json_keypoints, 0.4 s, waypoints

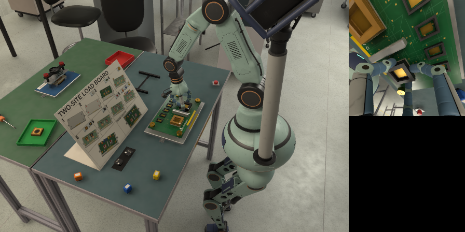R 294 -84 43, -19 2 -98, 35 -93 -9, 40, tips 0 -34 145, 11 8 139, -28 21 145. Base. Camera 106 986 987, 15 -71 -68, -98 -21 1
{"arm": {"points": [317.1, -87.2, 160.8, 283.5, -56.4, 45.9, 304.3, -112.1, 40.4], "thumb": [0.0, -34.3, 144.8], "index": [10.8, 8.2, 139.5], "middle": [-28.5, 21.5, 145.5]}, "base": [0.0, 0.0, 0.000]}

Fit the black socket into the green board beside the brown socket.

{"arm": {"points": [315.3, -87.2, 161.3, 281.2, -52.1, 46.4, 305.0, -116.9, 40.4], "thumb": [0.0, -38.3, 144.8], "index": [14.8, 10.2, 140.5], "middle": [-33.5, 21.5, 145.5]}, "base": [0.0, 0.4, 0.000]}
